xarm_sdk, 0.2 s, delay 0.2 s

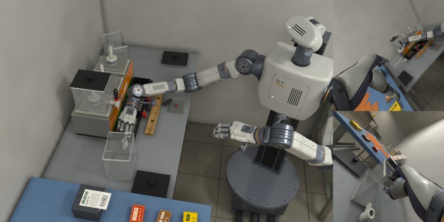R 562 -598 143, 52 2 -85, 77 42 48, 0, tips 15 37 124, 23 52 124, 9 52 125, -10 41 57, -21 40 52. L 573 -88 458, 0 -36 -93, 0 93 -36, 96, tips 15 12 123, 21 -106 124, 4 -106 125, -13 -107 122, -28 -104 102. Base. Camera 1433 153 1527, -59 -35 -73, -52 85 1
right.set_servo_cartesian([561.9, -597.9, 142.8, 150.6, 11.9, 112.3])
right.set_gripper_position(0)
right.move_thumb(15.3, 37.4, 123.6)
right.move_index(23.2, 51.8, 124.5)
right.move_middle(8.6, 51.7, 124.9)
right.move_ring(-9.5, 40.6, 57.3)
right.move_little(-21.1, 39.7, 52.4)
left.set_servo_cartesian([573.2, -88.1, 457.8, -158.9, -0.1, -179.8])
left.set_gripper_position(850)
left.move_thumb(15.0, 12.0, 123.1)
left.move_index(21.1, -105.6, 124.2)
left.move_middle(4.0, -106.2, 125.3)
left.move_ring(-12.6, -106.9, 121.5)
left.move_little(-28.1, -104.4, 102.2)
base.move(0.0, 0.0, 0.0)

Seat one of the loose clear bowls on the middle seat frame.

right.set_servo_cartesian([561.3, -597.6, 168.3, 150.0, 11.6, 112.6])
right.move_thumb(17.1, 55.7, 116.5)
right.move_index(21.7, 45.7, 122.2)
right.move_middle(5.6, 39.7, 118.9)
right.move_ring(-10.5, 41.7, 56.3)
right.move_little(-21.1, 40.7, 51.4)
left.set_servo_cartesian([573.0, -87.9, 458.0, -158.9, 0.0, -179.8])
base.move(0.1, 0.0, 0.0)
